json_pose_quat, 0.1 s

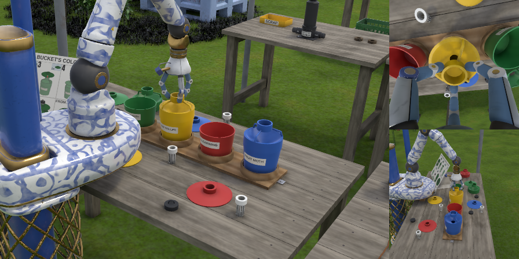R 435 62 188, 0 0 -100, 41 91 0, 47, tips 0 -31 144, 27 17 145, -28 16 145. Base. Camera -604 -1228 875, 59 67 -44, 77 -64 4
{"arm": {"position": [0.435, 0.062, 0.188], "rotation": [0.002, 0.208, 0.978, -0.001], "gripper": 0.047, "thumb": [0.000, -0.031, 0.144], "index": [0.027, 0.017, 0.145], "middle": [-0.028, 0.016, 0.145]}, "base": [0.000, 0.000, 0.000]}

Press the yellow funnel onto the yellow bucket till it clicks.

{"arm": {"position": [0.435, 0.061, 0.189], "gripper": 0.062, "thumb": [0.000, -0.040, 0.146], "index": [0.034, 0.020, 0.146], "middle": [-0.035, 0.021, 0.146]}}
